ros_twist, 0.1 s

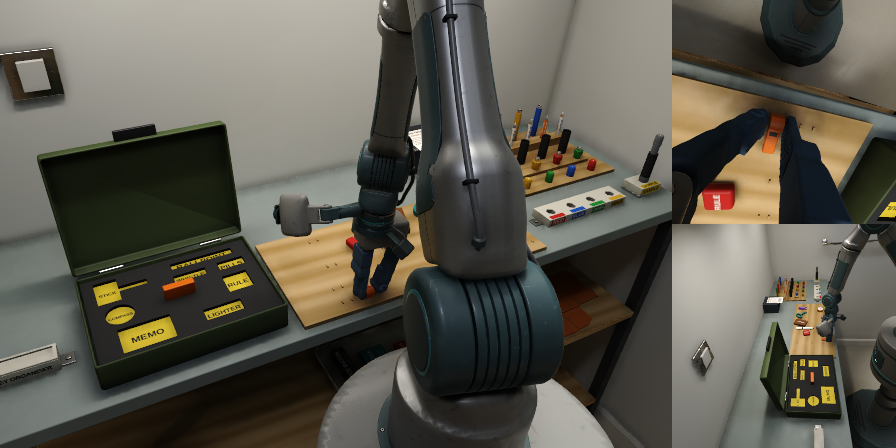R 407 -90 883, 0 10 -99, 2 99 10, 22. Base. Camera -265 309 1572, 73 -37 -57, -44 -90 2

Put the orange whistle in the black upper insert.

twist: {linear: {x: 0.000, y: 0.000, z: 0.000}, angular: {x: 0.00, y: 0.00, z: 0.00}}
gripper: {position: 0.016}
cmd_vel: {linear: {x: 0.000, y: 0.000}, angular: {z: 0.00}}
